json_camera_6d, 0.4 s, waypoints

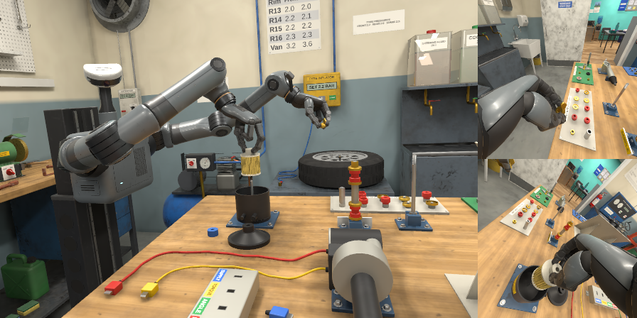R 31 -34 1010, 7 98 18, 89 3 -46, 16, tips 16 31 123, 25 63 124, 6 65 124, -14 43 56. L 283 -121 1163, 23 89 -39, -95 12 -29, 8, tips 17 -32 124, 25 -59 125, 6 -55 124, -14 -43 56. Base. Camera 374, -7 -98 -18
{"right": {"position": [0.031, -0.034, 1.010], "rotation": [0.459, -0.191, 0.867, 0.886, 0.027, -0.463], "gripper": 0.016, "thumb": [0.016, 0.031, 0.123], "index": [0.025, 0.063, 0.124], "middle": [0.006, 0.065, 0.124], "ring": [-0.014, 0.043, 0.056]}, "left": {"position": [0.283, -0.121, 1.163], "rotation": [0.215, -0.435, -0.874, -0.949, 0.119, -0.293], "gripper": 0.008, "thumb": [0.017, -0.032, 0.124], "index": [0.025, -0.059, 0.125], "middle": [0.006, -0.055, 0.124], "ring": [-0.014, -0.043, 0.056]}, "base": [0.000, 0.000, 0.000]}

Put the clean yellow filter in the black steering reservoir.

{"right": {"position": [0.034, -0.001, 1.016], "rotation": [0.460, -0.194, 0.866, 0.886, 0.032, -0.463], "gripper": 0.002, "thumb": [0.019, 0.049, 0.118], "index": [0.024, 0.054, 0.121], "middle": [0.006, 0.055, 0.121], "ring": [-0.013, 0.043, 0.056]}, "left": {"position": [0.283, -0.121, 1.162], "rotation": [0.215, -0.435, -0.874, -0.949, 0.120, -0.293], "gripper": 0.000, "thumb": [0.020, -0.043, 0.121], "index": [0.024, -0.050, 0.122], "middle": [0.006, -0.053, 0.123], "ring": [-0.013, -0.041, 0.058]}, "base": [0.000, 0.000, 0.000]}
